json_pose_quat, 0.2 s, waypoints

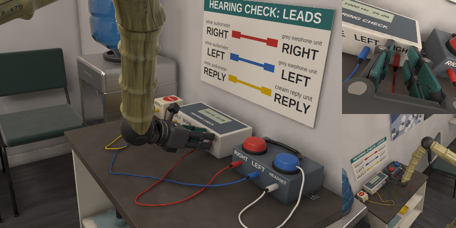R 923 -292 61, 86 -36 -35, -39 -92 -1, 28. Camera 112 -747 516, 76 53 -38, 58 -81 1
{"arm": {"position": [0.923, -0.292, 0.061], "rotation": [0.109, 0.806, -0.165, 0.558], "gripper": 0.028}}

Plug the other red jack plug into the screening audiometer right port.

{"arm": {"position": [0.913, -0.288, 0.080], "rotation": [0.104, 0.828, -0.168, 0.525], "gripper": 0.039}}
